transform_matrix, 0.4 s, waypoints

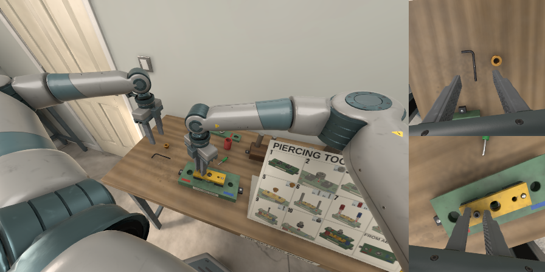R 403 228 934, 0 0 -100, -31 -95 0, 23. L 421 481 991, 0 0 -100, 98 21 0, 60. Base. Head 31 41. Camera 127 47 1418, 64 38 -66, 51 -86 0
right matrix: 0.951 -0.310 0.005 0.403 -0.310 -0.951 0.000 0.228 0.004 -0.002 -1.000 0.934; gripper: 0.023
left matrix: -0.205 0.979 -0.001 0.421 0.979 0.205 0.000 0.481 0.000 -0.001 -1.000 0.991; gripper: 0.060
base: 0.000 0.000 0.000
head: 0.536 0.723

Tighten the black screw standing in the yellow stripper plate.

right matrix: 0.734 0.679 0.005 0.404 0.679 -0.734 -0.001 0.228 0.003 0.004 -1.000 0.933
left matrix: -0.205 0.979 -0.001 0.421 0.979 0.205 0.000 0.481 0.000 -0.001 -1.000 0.990
